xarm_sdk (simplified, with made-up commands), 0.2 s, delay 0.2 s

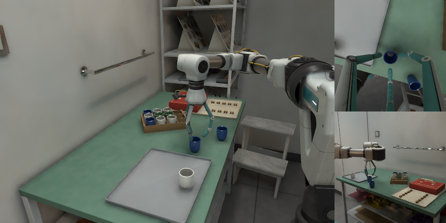R 406 -273 81, 0 0 -100, -34 -94 0, 57, tips 0 -35 200, 30 17 199, -31 17 199. Base. Camera 295 627 548, 23 -90 -37, -97 -24 -3
arm.set_servo_cartesian([406.3, -272.5, 81.0, -180.0, 0.1, -19.9])
arm.set_gripper_position(278)
arm.move_thumb(0.0, -35.3, 199.5)
arm.move_index(30.0, 17.5, 199.0)
arm.move_middle(-30.6, 17.3, 199.1)
base.move(0.0, 0.0, 0.0)

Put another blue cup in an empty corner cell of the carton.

arm.set_servo_cartesian([407.5, -272.3, 57.7, -180.0, 0.1, -19.9])
arm.set_gripper_position(274)
arm.move_thumb(0.0, -33.8, 199.6)
arm.move_index(29.1, 17.0, 199.0)
arm.move_middle(-29.7, 16.8, 199.1)
base.move(0.0, 0.2, 0.0)
